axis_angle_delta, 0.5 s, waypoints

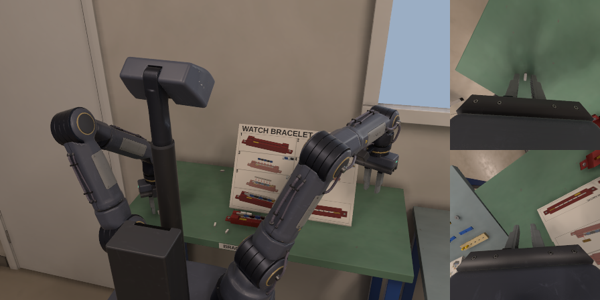R 383 -472 180, 0 0 -100, 41 91 0, 23. L 319 224 20, 0 0 -100, 58 -81 0, 23. Base. Camera -766 -379 887, 84 27 -47, 29 -96 -3

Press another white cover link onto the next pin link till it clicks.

right position: 0.0 0.0 0.0
left position: 0.0 -0.1 -0.6; gripper: 0.0
